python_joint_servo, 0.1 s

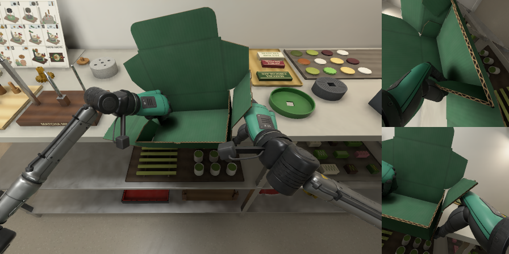R joints 21 53 -44 139 -14 -66 80, 468 -123 944, 55 19 -81, 83 -13 54, 96, tips 14 -7 124, 19 107 124, 6 102 125, -10 40 66, -22 39 60. L joints 33 32 -29 104 54 -58 -52, 558 93 880, 50 0 -87, -23 96 -14, 0, tips 7 -36 123, 20 -47 124, 6 -48 123, -10 -43 56, -22 -41 51. Torso joints 253. Base. Head 0 41. Camera 128 -2 1304, 67 0 -74, 0 -100 0
right.servo_j([0.371, 0.919, -0.762, 2.426, -0.245, -1.154, 1.399])
right.gripper.move(0.096)
right.move_thumb(0.014, -0.007, 0.124)
right.move_index(0.019, 0.107, 0.124)
right.move_middle(0.006, 0.102, 0.125)
right.move_ring(-0.010, 0.040, 0.066)
right.move_little(-0.022, 0.039, 0.060)
left.servo_j([0.572, 0.553, -0.514, 1.807, 0.943, -1.011, -0.906])
left.gripper.move(0.000)
left.move_thumb(0.007, -0.036, 0.123)
left.move_index(0.020, -0.047, 0.124)
left.move_middle(0.006, -0.048, 0.123)
left.move_ring(-0.010, -0.043, 0.056)
left.move_little(-0.022, -0.041, 0.051)
torso.move(0.253)
base.move(0.000, 0.000, 0.000)
head.move(-0.001, 0.722)

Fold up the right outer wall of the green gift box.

right.servo_j([0.518, 0.872, -0.802, 2.369, 0.005, -1.213, 1.181])
right.gripper.move(0.081)
right.move_thumb(0.021, -0.006, 0.125)
right.move_index(0.024, 0.102, 0.125)
right.move_middle(0.006, 0.101, 0.125)
right.move_little(-0.021, 0.039, 0.060)
left.servo_j([0.567, 0.545, -0.528, 1.774, 0.956, -1.006, -0.925])
left.move_thumb(0.019, -0.067, 0.110)
left.move_index(0.019, -0.034, 0.118)
left.move_middle(0.005, -0.037, 0.117)
left.move_ring(-0.010, -0.044, 0.055)
left.move_little(-0.021, -0.041, 0.052)
torso.move(0.252)
